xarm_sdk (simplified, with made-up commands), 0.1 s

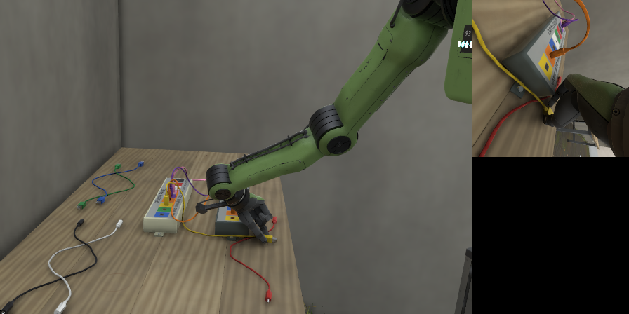R 242 -492 14, -48 27 -83, -50 -87 0, 11, tips 14 30 125, 15 67 126, 7 44 74, -10 40 66. Base. Camera 674 566 543, -30 -92 -27, -95 30 4
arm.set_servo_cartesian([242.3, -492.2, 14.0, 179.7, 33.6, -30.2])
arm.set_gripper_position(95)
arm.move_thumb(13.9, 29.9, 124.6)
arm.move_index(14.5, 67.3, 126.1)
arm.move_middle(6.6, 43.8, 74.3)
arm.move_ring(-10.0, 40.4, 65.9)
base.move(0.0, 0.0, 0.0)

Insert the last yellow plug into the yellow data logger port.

arm.set_servo_cartesian([241.9, -490.9, 10.5, 179.8, 33.7, -30.0])
arm.set_gripper_position(0)
arm.move_thumb(14.9, 34.9, 124.6)
arm.move_index(15.5, 59.3, 126.1)
arm.move_middle(6.5, 43.9, 74.7)
arm.move_ring(-10.0, 40.1, 66.5)
base.move(0.2, 0.0, 0.0)
